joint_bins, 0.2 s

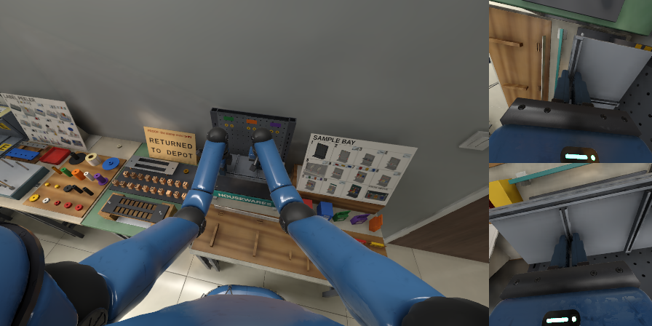R joints -20 39 62 -4 -93 27, 659 -23 215, 16 -2 -99, 13 99 0, 11. L joints -7 31 76 0 -106 -90, 615 147 212, 1 0 -100, 99 -13 1, 11. Torso joints 793. Base. Camera 109 6 925, 62 5 -78, 8 -100 0

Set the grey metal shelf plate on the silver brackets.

129 132 119 128 131 127 0 128 132 121 128 130 129 1 128 128 128 128
